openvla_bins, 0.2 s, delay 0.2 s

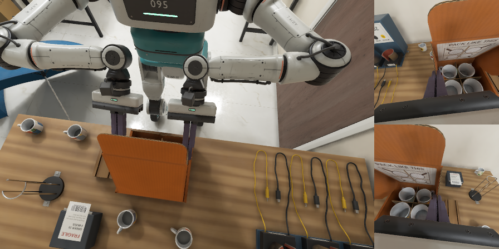R -210 64 568, -12 92 38, -99 -16 6, 2. L 1 92 561, -9 92 38, -100 -9 0, 2. Base. Camera 1559, 2 -35 -94

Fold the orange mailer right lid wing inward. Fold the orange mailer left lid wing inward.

129 126 136 116 127 128 0 128 126 136 116 127 128 59 128 128 128
